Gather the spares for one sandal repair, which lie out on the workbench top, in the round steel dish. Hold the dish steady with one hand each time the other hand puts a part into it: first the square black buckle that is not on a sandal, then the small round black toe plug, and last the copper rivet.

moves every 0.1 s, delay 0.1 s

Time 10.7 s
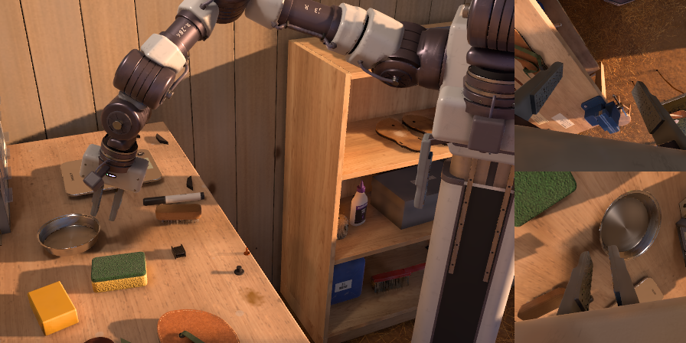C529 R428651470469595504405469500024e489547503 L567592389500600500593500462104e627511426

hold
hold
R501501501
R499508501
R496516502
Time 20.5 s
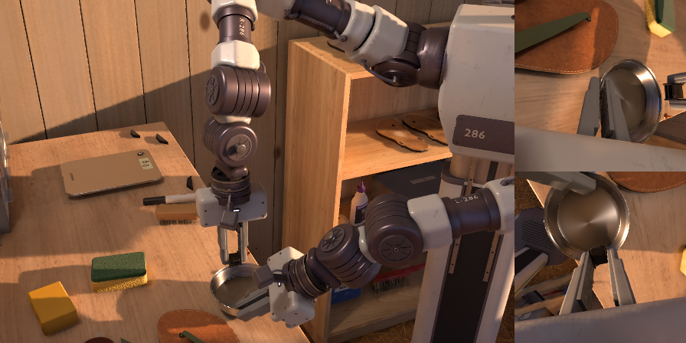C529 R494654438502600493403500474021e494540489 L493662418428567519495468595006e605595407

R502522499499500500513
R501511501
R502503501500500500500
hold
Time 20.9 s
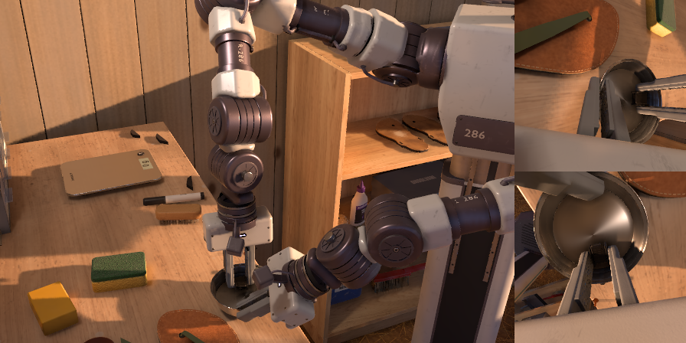C529 R496664437503600493403501475027e492546484 L493662418429568519495468595006e605595407

R501499500
hold
hold
hold
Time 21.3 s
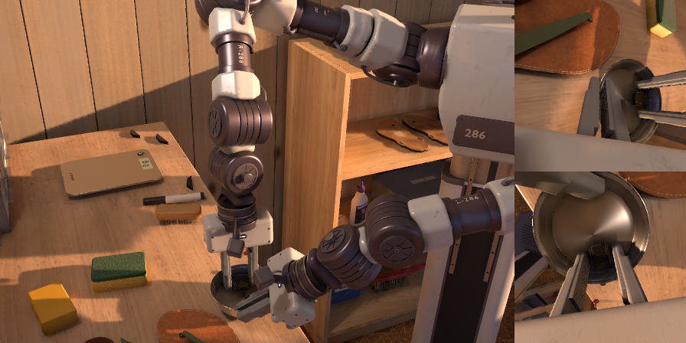C529 R496664436503600493403501475034e493546484 L493662418429567519495468595006e605595407

hold
hold
R501498502
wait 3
R501486502
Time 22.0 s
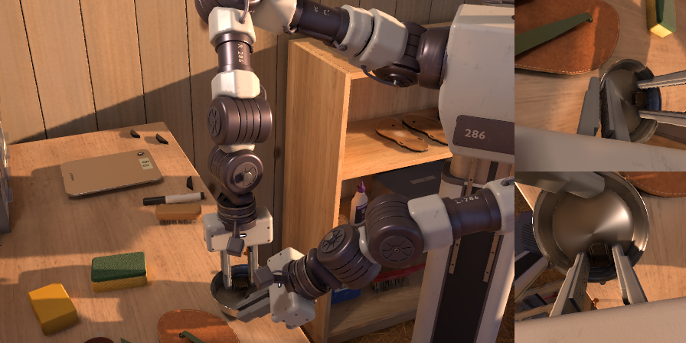C529 R496664437503600493403501475034e492546484 L493662418429567519495468595006e605595407

R500473505501501501491
R500469518502504502500
R499475531505506502488
R499486535505506502500
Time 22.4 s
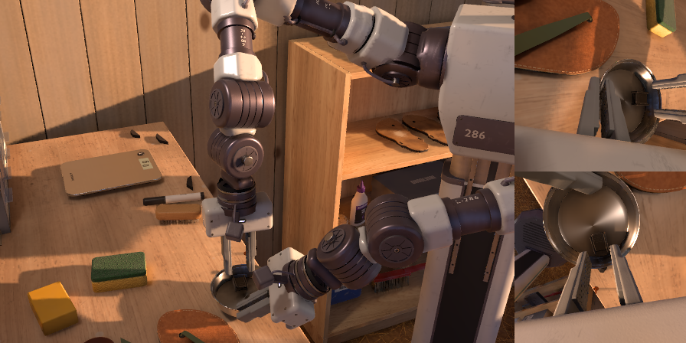C529 R495656439502600494403500477025e494540489 L493662418428567519495468595006e605595407

R498495529504505502500
R500500517
R501500507
hold
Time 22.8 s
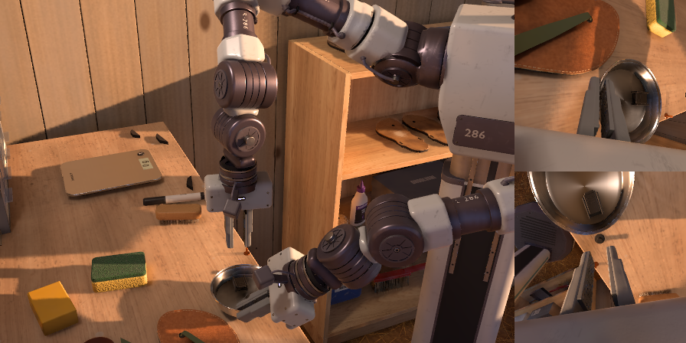C529 R494653451499600499401499483020e494538496 L493662418429567519495468595006e605595407

hold
R501510500
R500521500
R500528501
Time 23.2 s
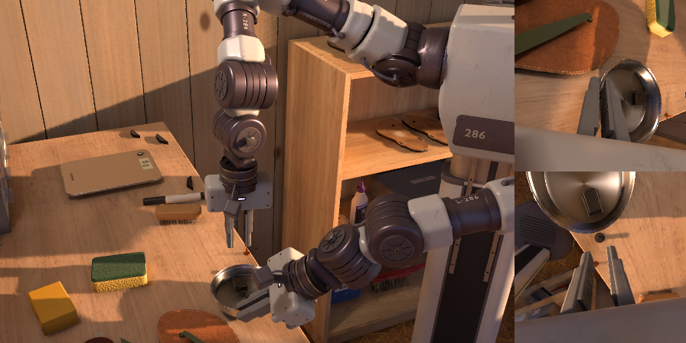C529 R495654451499600499401499483020e493539496 L493662418428567519495468595006e605595407

R501528500
R501523501
R502517500500500500480
R501510501
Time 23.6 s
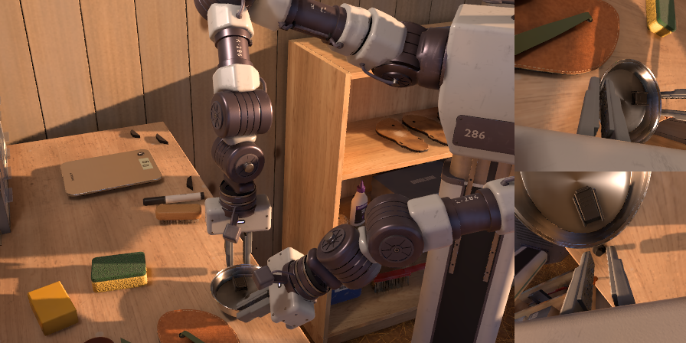C529 R494666451499600500401499483020e491546491 L493662418429567519495468595006e605595407

R501504500
hold
hold
hold
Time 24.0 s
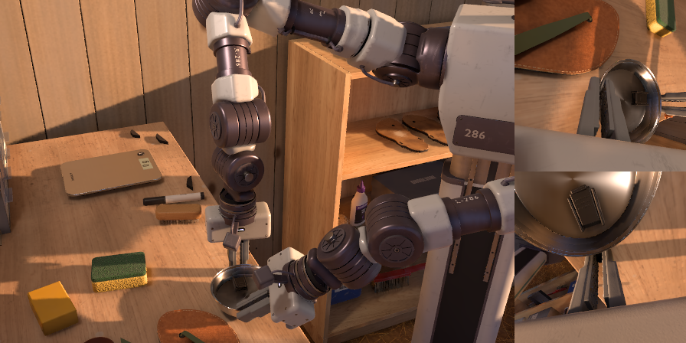C529 R494669450499600500401499483009e490548489 L493662418429567519495468595006e605595407

R502486501
R501472500
R500459496498497500500
R499455489496493500500
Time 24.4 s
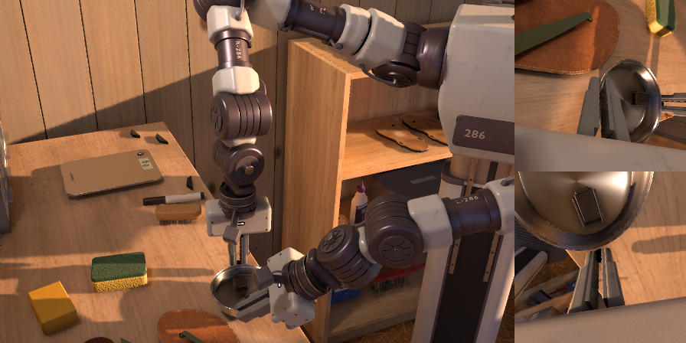C529 R494664450499600499401499483008e491545492 L493662418429567519495468595006e605595407

R496463473494491500500
R493476459494490500500
R492496453494490501500
R494511457495492501500
